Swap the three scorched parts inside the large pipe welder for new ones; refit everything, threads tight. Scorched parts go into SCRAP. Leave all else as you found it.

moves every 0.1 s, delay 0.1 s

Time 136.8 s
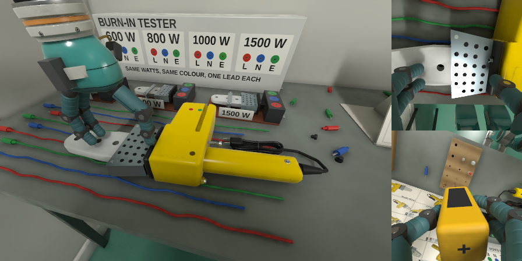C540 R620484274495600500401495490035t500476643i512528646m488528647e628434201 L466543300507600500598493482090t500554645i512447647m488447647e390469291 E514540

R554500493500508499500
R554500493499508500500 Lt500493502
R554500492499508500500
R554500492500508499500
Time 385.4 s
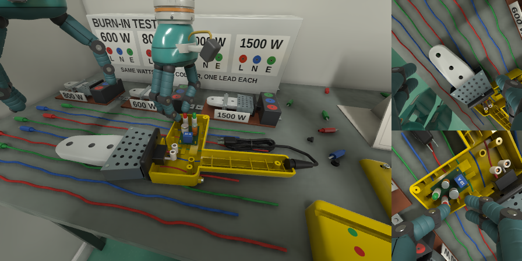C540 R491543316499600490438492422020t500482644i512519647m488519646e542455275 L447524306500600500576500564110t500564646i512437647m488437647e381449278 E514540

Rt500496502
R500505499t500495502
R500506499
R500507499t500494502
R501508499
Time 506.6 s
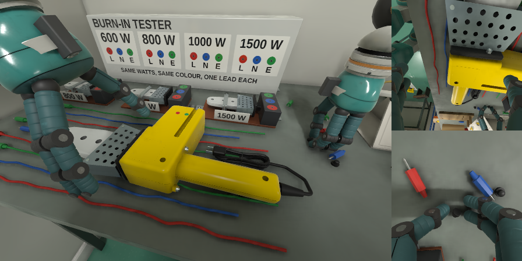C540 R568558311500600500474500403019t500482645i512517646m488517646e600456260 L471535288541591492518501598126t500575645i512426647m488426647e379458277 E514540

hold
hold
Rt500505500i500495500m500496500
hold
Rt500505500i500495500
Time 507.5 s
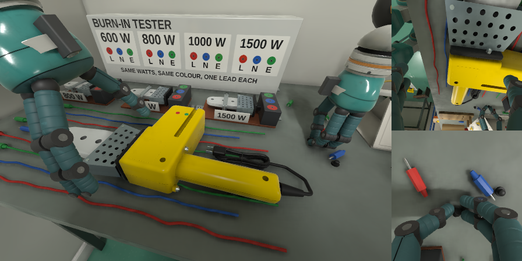C540 R568558311500600500474500403006t500489646i512510647m488513647e600455260 L471535288541591492518501598126t500575645i512426647m488426647e379458277 E514540

Rt500499500i500495500
Rt500504499i500498499m500496499
Rt500508497i500497498m500494498
Rt500509497m500493498
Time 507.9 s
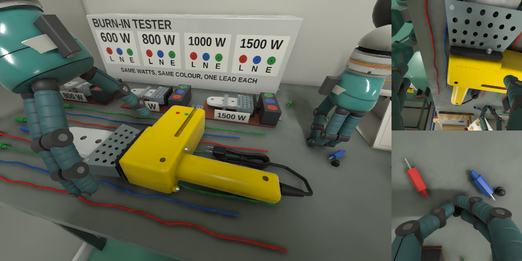C540 R568558311500600500474500403002t500490646i512506646m488512647e600455260 L471535288541591492518501598126t500575645i512426647m488426647e379458277 E514540

hold
Ri500499499
Rt500505498
Rm500492497
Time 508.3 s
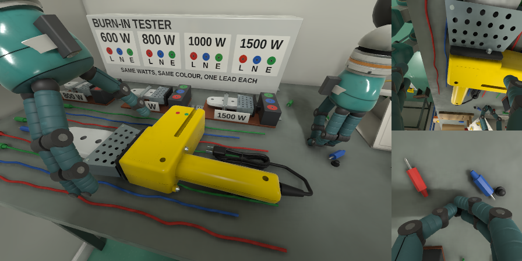C540 R568558311500600500474500403000t500492645i512504644m488513647e600455260 L471535288541591492518501598126t500575645i512426647m488426647e379458277 E514540

R500500500
R500498500
R500495500
R499493500
R499492500
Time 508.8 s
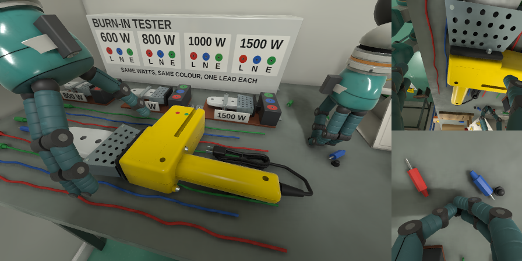C540 R568556311500600500474500403000t500492645i512504644m488513647e600454260 L471535288541591492518501598126t500575645i512426647m488426647e379458277 E514540

R500490500
R500489500
R500490500
R500492500
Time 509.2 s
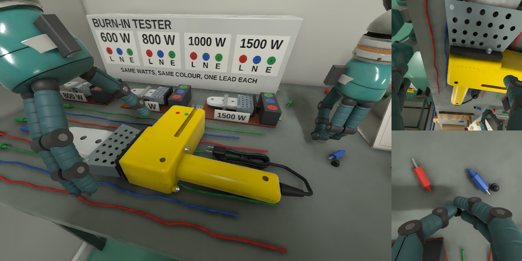C540 R568552311500600500474500403000t500492645i512504644m488513647e601452259 L471535288541591492518501598126t500575645i512426647m488426647e379458277 E514540

hold
hold
hold
R500491500
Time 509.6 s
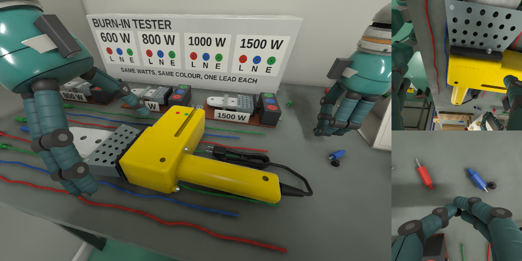C540 R568551311500600500474500403000t500492645i512504644m488513647e601451258 L471535288541591492518501598126t500575645i512426647m488426647e379458277 E514540

R499482500e500487497
R496480498499502501500e500486496
R493483496498505503500e501490496
R485486494498510505500
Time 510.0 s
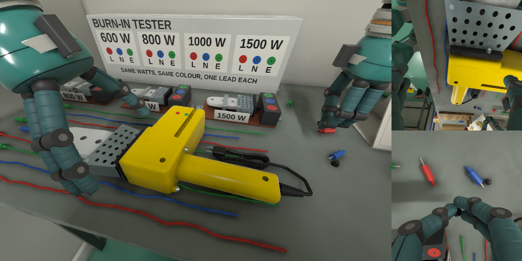C540 R566543310498600499471498404000t500492645i512504644m488513647e602446257 L471535288541591492518501598126t500575645i512426647m488426647e379458277 E514540

R479488491497514507500
R476489489495516507500
R474488489495516507500m500491496
R473488489495516508500
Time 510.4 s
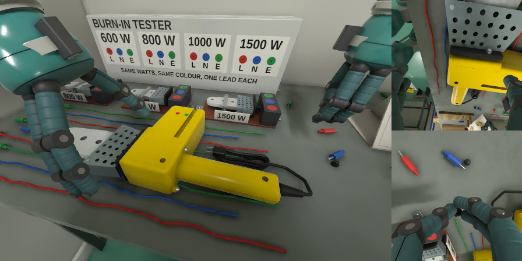C540 R556538306487599495450489414000t500492645i512504644m488513647e602444256 L471535288541591492518501598126t500575645i512426647m488426647e379459277 E514540

R474489489494516508500
R476491490493516507500
R477494491493516507500
R480496492493516507500
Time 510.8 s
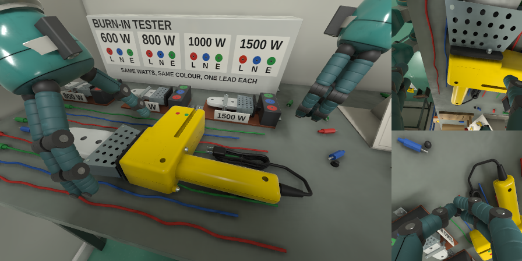C540 R545534301475596490433475430000t500492645i512504644m488512647e602443256 L471535288541591492518501598126t500575645i512426647m488426647e379459277 E514540

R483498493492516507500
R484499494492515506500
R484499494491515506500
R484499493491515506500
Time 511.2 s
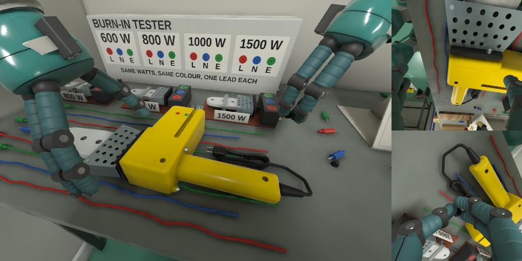C540 R538533298465593486422463449000t500492645i512504644m488512647e602444256 L472535288541591492518501598126t500575645i512426647m488426647e379459277 E514540

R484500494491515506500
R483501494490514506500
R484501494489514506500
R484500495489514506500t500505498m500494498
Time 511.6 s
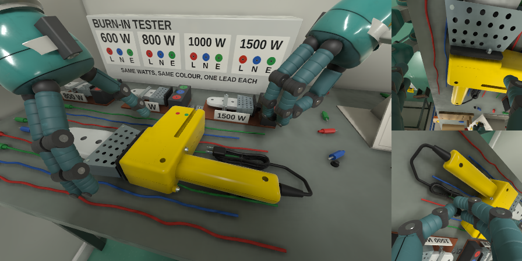C540 R530533295453587482417450474000t500494644i512504644m488508645e602447257 L471535288541591492518501598126t500575645i512426647m488426647e379459277 E514540

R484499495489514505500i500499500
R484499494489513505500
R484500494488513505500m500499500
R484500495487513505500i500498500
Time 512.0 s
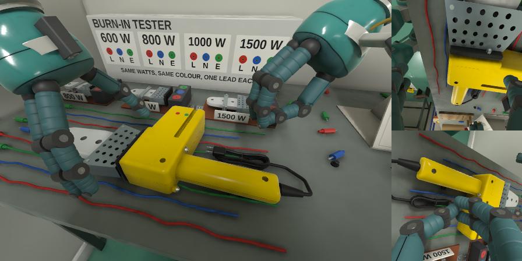C540 R523532293443579479419442501000t500495644i512505645m488506645e601450258 L471535288541591492518501598126t500575645i512426647m488426647e379458277 E514540

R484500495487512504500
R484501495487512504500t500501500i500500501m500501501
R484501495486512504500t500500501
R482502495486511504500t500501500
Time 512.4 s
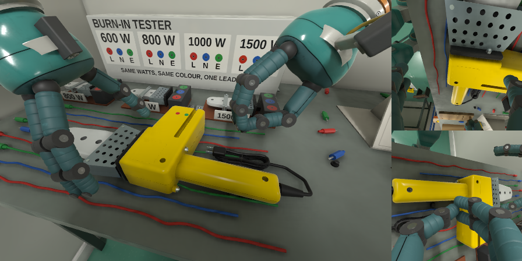C540 R515532290434571475425440529000t500495644i512505646m488506645e600454260 L471535288541591492518501598126t500575645i512426647m488426647e379459277 E514540

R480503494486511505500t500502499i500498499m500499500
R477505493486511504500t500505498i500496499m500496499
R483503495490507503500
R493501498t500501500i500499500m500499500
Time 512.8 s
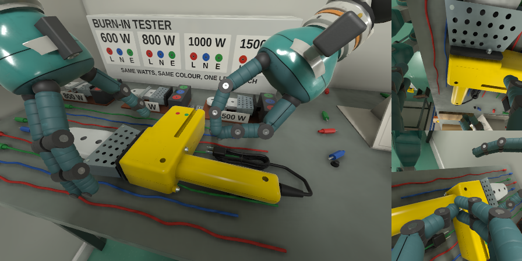C540 R506534287426561472435445553000t500496644i512504646m488505645e597459262 L471535288541591492518501598126t500575645i512426647m488426647e379458277 E514540

hold
hold
R500500500500500500500t500498500i500502500m500503501
Rt500483502i500517502m500517502
Rt500467502i500528502m500532502
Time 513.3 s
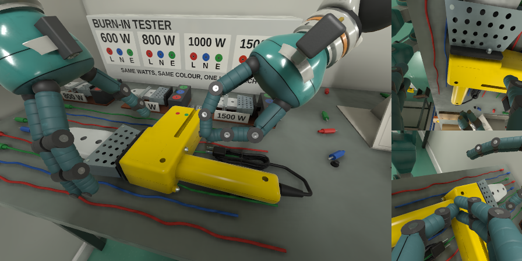C540 R505534287425560472436445554000t500492645i512508646m488509647e597460262 L471535288541591492518501598126t500575645i512426647m488426647e379459277 E514540

Rt500464500i500534500m500534500
Ri500526499
hold
hold
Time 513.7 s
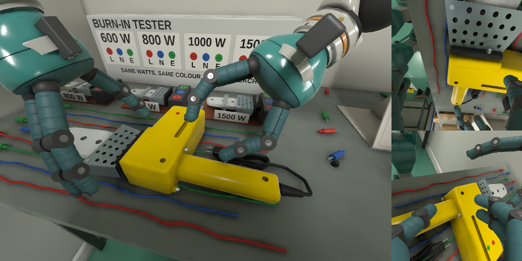C540 R505533287425560472436445554067t500457646i512540647m488541647e597460262 L471535288541591492518501598126t500575645i512426647m488426647e379459277 E514540

Rt500499500
hold
hold
R501499501503497500500t500495500i500506500m500505500
R503498501506494499500
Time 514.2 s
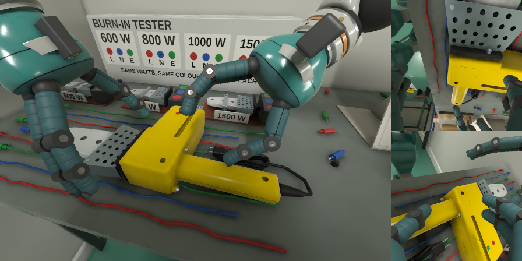C540 R505533287426561472435444552071t500455646i512543647m488544647e597460262 L471535288541591492518501598126t500575645i512426647m488426647e379459277 E514540

R504497502509491499500
R505496502512489499500
R505496502513487499500
R505495503513487499500
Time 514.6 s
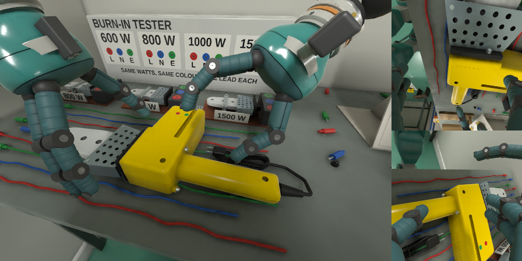C540 R507532288430566471428439534080t500451646i512548647m488547647e597457262 L471535288541591492518501598126t500575645i512426647m488426647e379458277 E514540

R505495503512487500500
R505496502512486500500
R505496503512485499500
R505496503511485499500
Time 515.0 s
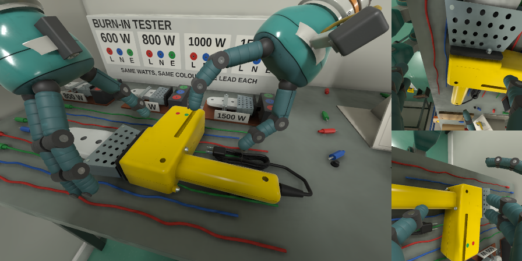C540 R510530289437571470424435506080t500451646i512548647m488547647e596454262 L472535288541591492518501598126t500575645i512426647m488426647e379459277 E514540

R505497503511486499500
R506497502511486499500t500496500i500503500m500504500
R505497501510485499500t500490500i500510500m500511500
R505498502510484500500m500510500
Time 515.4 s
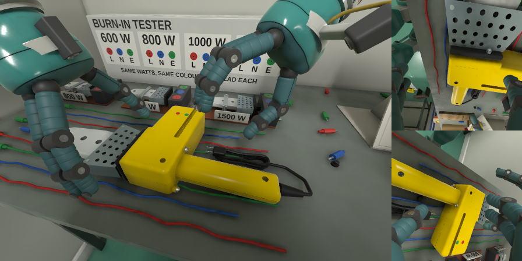C540 R513529290445578469426438475087t500448646i512551647m488551647e595452263 L472535288541591492518501598126t500575645i512426647m488426647e379458277 E514540

R504499502510484500500
R504499501509484499500
R504499501509484499500
R505500502509484500500
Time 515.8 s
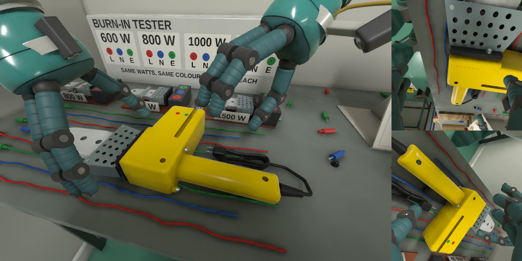C540 R515528291454583468436444448099t500442646i512558647m488558647e593452264 L471535288541591492518501598126t500575645i512426647m488426647e379458277 E514540

R505500502509484500500
R505501501508484499500
R504501501507483499500
R504501501507483500500
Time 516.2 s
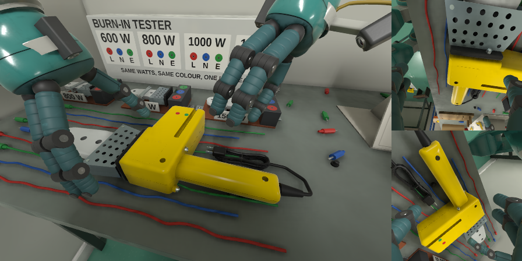C540 R517529292461586468449450430099t500441646i512558647m488558647e592451265 L471535288541591492518501598126t500575645i512426647m488426647e379458277 E514540

R504500501507483500500
R504501500507483500500
R504501500506483500500
R505501500506482499500t500496500i500504500m500504500
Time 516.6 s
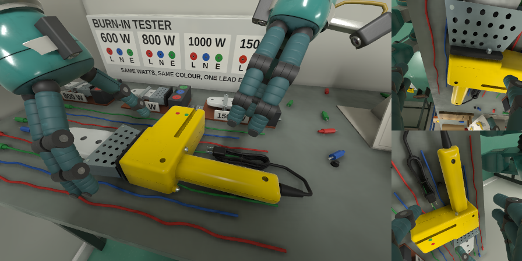C540 R519529292469589468470459414099t500441646i512558647m488558647e590451265 L471535288541591492518501598126t500575645i512426647m488426647e379459277 E514540

R504501501506482499500t500488500i500512500m500512500
R504501500505483500500t500487501i500516500m500516500
R504502500504483500500t500490501
R504502500504482499500t500493500
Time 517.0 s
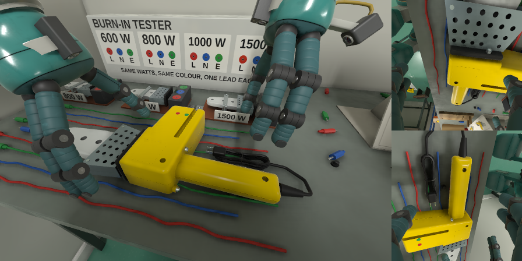C540 R522530292479592468498467406126t500428646i512573647m488573647e588452266 L471535288541591492518501598126t500575645i512426647m488426647e379459277 E514540

R504502500504482499500m500501500
R503501500504482500500t500498499
R503502500503482500500
R503502500503482499500
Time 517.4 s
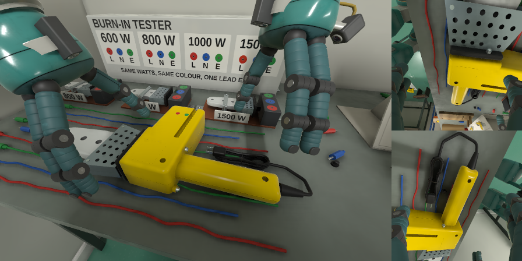C540 R523531292488594468525472407126t500425646i512574647m488574647e586452267 L471535288541591492518501598126t500575645i512426647m488426647e379459277 E514540

R504502500502482499500
R504502500502482500500
R503502499501482500500
R503503499501481499500
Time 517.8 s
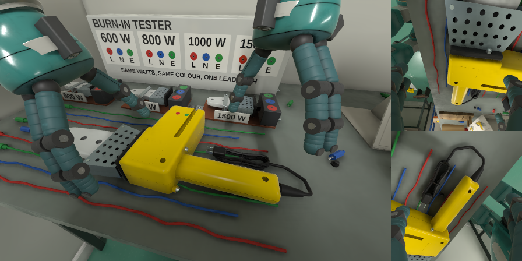C540 R525532292497595469550474417126t500425645i512574647m488574647e584452269 L472535288541591492518501598126t500575645i512426647m488426647e379459277 E514540

R503503500501481499500e492497503
R503503500501482499500
R502502499500482499500
R502503499499482499500
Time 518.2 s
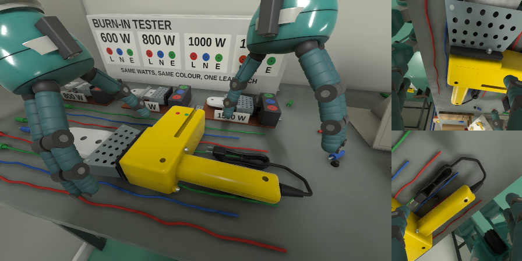C540 R527533292507595470571474434126t500425645i512574647m488574647e581452270 L471535288541591492518501598126t500575645i512426647m488426647e379458277 E514540

R502505500499482500500
R502507499499482499500
R502509499499481499500
R501510500498481499500
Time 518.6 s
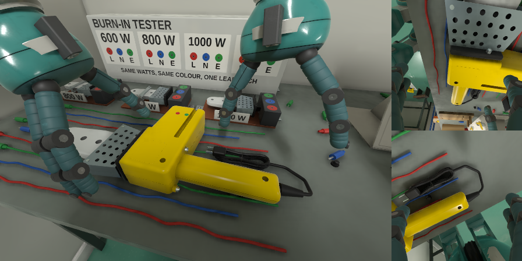C540 R528536292516595472586473458126t500425645i512574647m488574647e577454271 L471535288541591492518501598126t500575645i512426647m488426647e379458277 E514540

R500511500497483499500
R499510500498485499500
R500507500499489499500
R500504500499493500500
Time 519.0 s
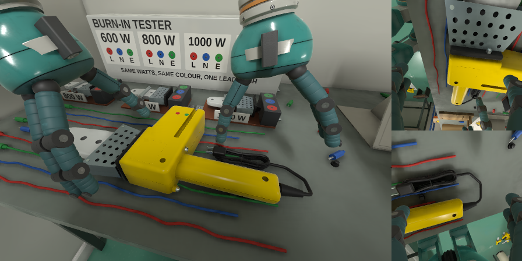C540 R528540292523593473593470479126t500425645i512574647m488574647e574457273 L471535288541591492518501598126t500575645i512426647m488426647e379458277 E514540

R500502500499497500500
hold
hold
R499507498
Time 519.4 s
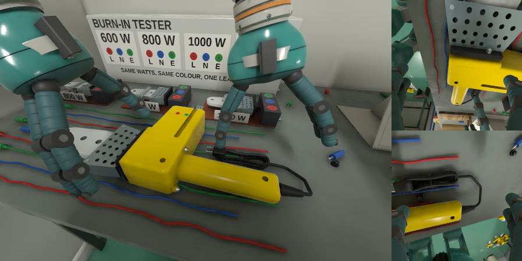C540 R528540292524593473594470482126t500425645i512574647m488574647e573457273 L471535288541591492518501598126t500575645i512426647m488426647e379458277 E514540

R499514496
R499517495
R498516496
R499515496501500500500
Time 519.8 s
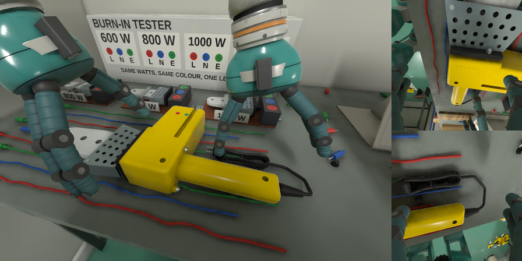C540 R527546290524593473594470482126t500425645i512574647m488574647e572461273 L471535288541591492518501598126t500575645i512426647m488426647e379458277 E514540

R500514497
R499510498
R499506499
R500504499
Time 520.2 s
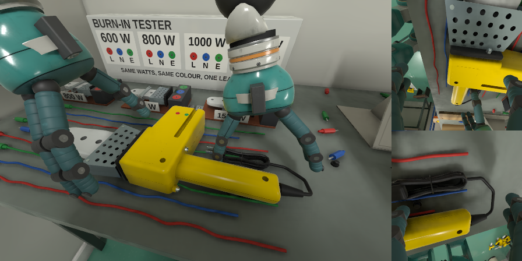C540 R527551289524593474594470481126t500425645i512574647m488574647e572464273 L471535288541591492518501598126t500575645i512426647m488426647e379458277 E514540

R500504499
hold
hold
hold
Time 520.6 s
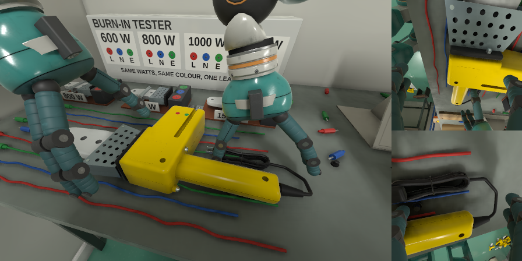C540 R527552289524593474594470481126t500425645i512574647m488574647e572464273 L471535288541591492518501598126t500575645i512426647m488426647e379458277 E514540

R500501500
hold
R500501500
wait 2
R500501500
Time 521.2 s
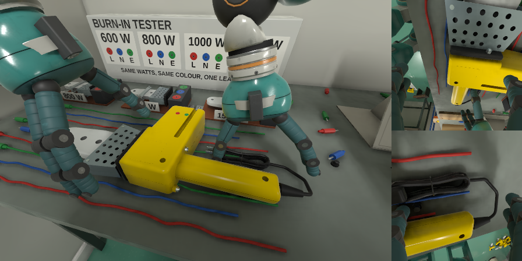C540 R527553289524593474594470481126t500425645i512574647m488574647e572465273 L471535288541591492518501598126t500575645i512426647m488426647e379458277 E514540

R500502500
hold
hold
R502500499
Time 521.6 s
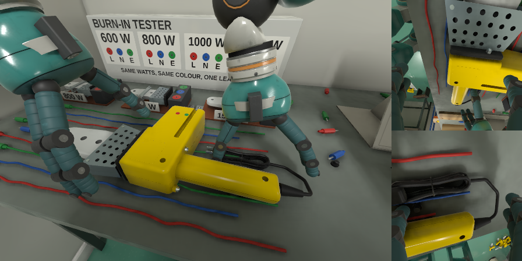C540 R527553289524593474594471481126t500425645i512574647m488574647e572465273 L471535288541591492518501598126t500575645i512426647m488426647e379458277 E514540

R503499498
R506499498
R508499498
R509499498
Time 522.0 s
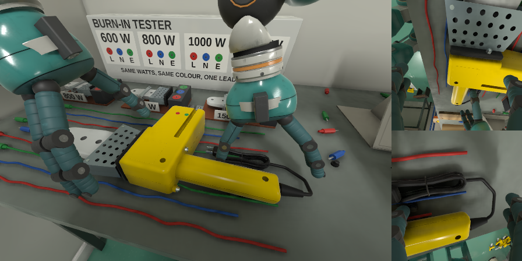C540 R530553288524593474594470481126t500425645i512574647m488574647e574464273 L471535288541591492518501598126t500575645i512426647m488426647e379458277 E514540

R509500498
R509500498
R509500498
R508500498
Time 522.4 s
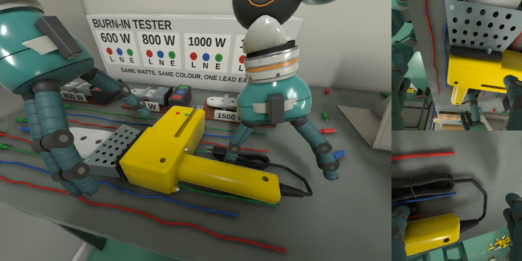C540 R533553287524593474594470481126t500425645i512574647m488574647e578463272 L471535288541591492518501598126t500575645i512426647m488426647e379458277 E514540

R508500498
R505500499
hold
R500500500
